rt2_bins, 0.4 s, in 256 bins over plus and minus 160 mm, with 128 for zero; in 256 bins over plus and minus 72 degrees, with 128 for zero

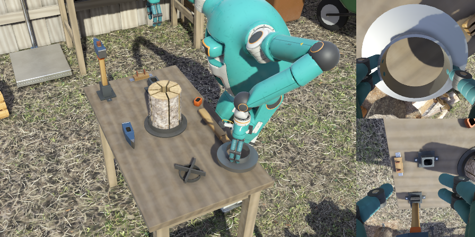R 326 -260 1076, 0 1 -100, 0 100 1, 63, tips 0 -40 146, 12 39 146, -12 39 146. L 253 427 816, -1 0 -100, -71 -70 0, 87, tips 0 52 145, 12 -52 147, -12 -51 147. Base. Camera 904 1344 1879, -31 -71 -63, -91 40 -1

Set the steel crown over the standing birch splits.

0 128 128 128 128 128 128 128 128 128 128 128 128 128 128 128 128 130 126 132 128 128 128 109 128 128 128 128 128 128 128 128 128 128 128 128
